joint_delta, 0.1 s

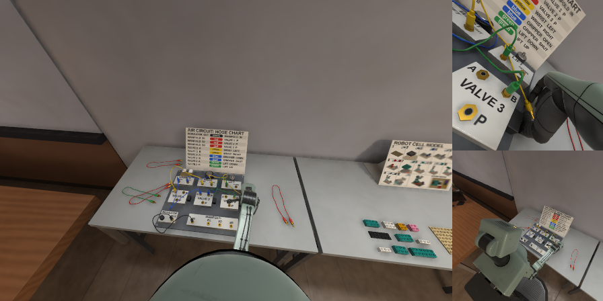R joints 12 3 95 1 -59 -9, 608 -90 3, 3 -9 -100, 100 -7 4, 11, tips 22 35 129, 23 78 130, 8 53 89, -14 49 79. Torso joints 755. Base. Head 3 44. Camera 112 4 889, 72 4 -70, 5 -100 0

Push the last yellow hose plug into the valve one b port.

R500500500500500500495t501505500i501495500m500500500r500500500 B500500500
